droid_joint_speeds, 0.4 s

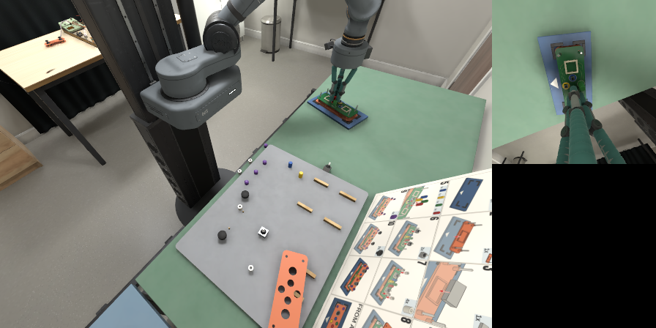R joints -76 37 40 97 -12 50 6, 411 401 55, 0 1 -100, 32 -95 -1, 11. Torso joints 719. Base. Camera 605 -362 572, -41 47 -78, 79 61 -5

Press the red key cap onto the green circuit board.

[0.00, 0.00, 0.00, 0.00, 0.01, -0.01, 0.00, 0.79, 0.000, 0.000, 0.000, 0.000]
